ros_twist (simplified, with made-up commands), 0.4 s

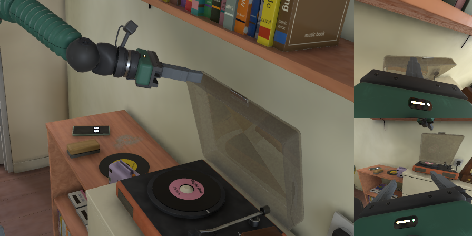R 324 -282 1019, 69 72 -7, 70 -64 33, 110. L 740 -28 1281, 97 16 -17, 17 -99 0, 0. Base. Camera 656 -939 1626, 5 89 -45, 100 -1 9

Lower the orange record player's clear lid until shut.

right_twist: {linear: {x: 0.000, y: 0.000, z: 0.000}, angular: {x: 0.00, y: 0.00, z: 0.00}}
right_gripper: {position: 0.110}
left_twist: {linear: {x: 0.147, y: 0.083, z: -0.005}, angular: {x: 0.00, y: -0.02, z: 0.02}}
left_gripper: {position: 0.000}
cmd_vel: {linear: {x: 0.000, y: 0.000}, angular: {z: 0.000}}
